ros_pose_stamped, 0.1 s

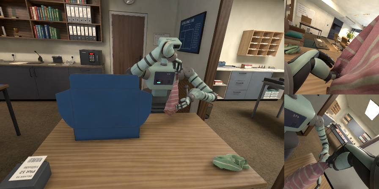R 436 -15 397, -7 17 -98, -34 92 18, 0, tips 11 39 103, 19 41 105, 3 37 103. L 487 -12 182, -6 -92 -38, -100 6 0, 22, tips 13 -22 104, 18 -56 105, 3 -57 105. Base. Camera 1302 -373 566, -93 14 -35, 13 99 5
right_pose: {position: {x: 0.4359, y: -0.0154, z: 0.3974}, orientation: {x: 0.177, y: -0.980, z: -0.089, w: 0.018}}
right_gripper: {position: 0.0000}
right_thumb: {thumb_x: 0.0113, thumb_y: 0.0386, thumb_z: 0.1029}
right_index: {index_x: 0.0185, index_y: 0.0413, index_z: 0.1053}
right_middle: {middle_x: 0.0029, middle_y: 0.0366, middle_z: 0.1029}
left_pose: {position: {x: 0.4871, y: -0.0119, z: 0.1821}, orientation: {x: 0.568, y: -0.605, z: 0.382, w: 0.408}}
left_gripper: {position: 0.0219}
left_thumb: {thumb_x: 0.0127, thumb_y: -0.0220, thumb_z: 0.1043}
left_index: {index_x: 0.0176, index_y: -0.0564, index_z: 0.1053}
left_middle: {middle_x: 0.0035, middle_y: -0.0566, middle_z: 0.1049}
base: {forward: 0.0000, left: 0.0000, turn_left: 0.000}

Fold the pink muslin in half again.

right_thumb: {thumb_x: 0.0156, thumb_y: 0.0582, thumb_z: 0.0930}
right_index: {index_x: 0.0153, index_y: 0.0237, index_z: 0.0964}
right_middle: {middle_x: 0.0039, middle_y: 0.0331, middle_z: 0.1008}
left_pose: {position: {x: 0.4869, y: -0.0119, z: 0.1735}, orientation: {x: 0.568, y: -0.605, z: 0.382, w: 0.408}}
left_gripper: {position: 0.0217}
left_thumb: {thumb_x: 0.0130, thumb_y: -0.0224, thumb_z: 0.1039}
left_index: {index_x: 0.0176, index_y: -0.0563, index_z: 0.1050}
left_middle: {middle_x: 0.0034, middle_y: -0.0566, middle_z: 0.1050}
base: {forward: 0.0000, left: -0.0001, turn_left: 0.000}
